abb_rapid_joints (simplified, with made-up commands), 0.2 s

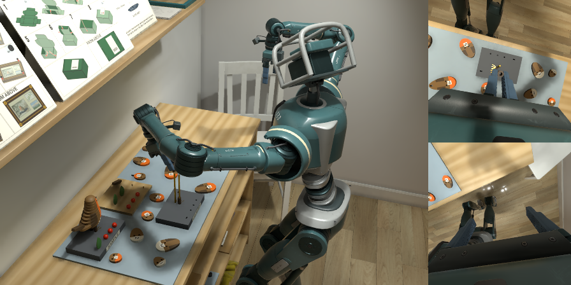R joints 4 122 30 120 -45 98 -139, 287 -302 1187, 0 0 -100, 0 -100 0, 110. L joints 109 52 -105 87 -59 109 -132, 417 291 1045, -44 -8 -90, -18 98 0, 11. Torso joints 388. Base. Camera -300 1431 1979, 37 -76 -53, -89 -45 2
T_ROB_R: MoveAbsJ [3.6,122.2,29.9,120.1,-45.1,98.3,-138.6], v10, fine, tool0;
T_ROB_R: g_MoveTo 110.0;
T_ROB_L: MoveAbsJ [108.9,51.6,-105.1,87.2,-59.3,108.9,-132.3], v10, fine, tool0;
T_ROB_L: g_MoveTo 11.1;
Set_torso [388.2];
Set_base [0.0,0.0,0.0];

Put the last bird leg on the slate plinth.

T_ROB_L: MoveAbsJ [107.4,52.0,-105.2,88.3,-60.5,107.1,-132.9], v30, fine, tool0;
T_ROB_L: g_MoveTo 1.4;
Set_base [-0.1,0.1,0.0];
